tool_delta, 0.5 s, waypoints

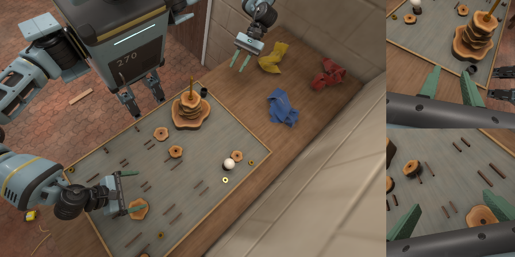R -169 690 65, 67 71 23, 32 0 -95, 110. L 209 591 555, -40 70 -59, -83 0 56, 36. Base. Camera 794, 4 91 41, 100 -4 0

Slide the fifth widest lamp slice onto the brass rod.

R449556478494500505500 L500500500 B500500500
